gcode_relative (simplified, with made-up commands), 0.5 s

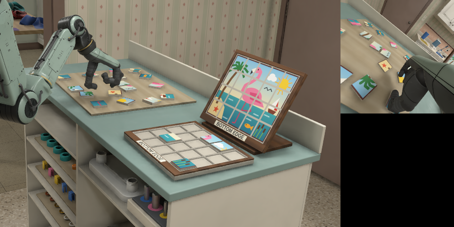R 389 424 57, 1 -1 -100, 93 37 0, 29, tips 22 23 129, 22 90 131, 8 53 89, -14 48 79. Base. Camera 377 -1286 611, 14 93 -35, 99 -12 7

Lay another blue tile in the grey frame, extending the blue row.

G91 G1 X-82.0 Y96.7 Z-10.0 A0.3 B0.0 C-0.1 S29.5
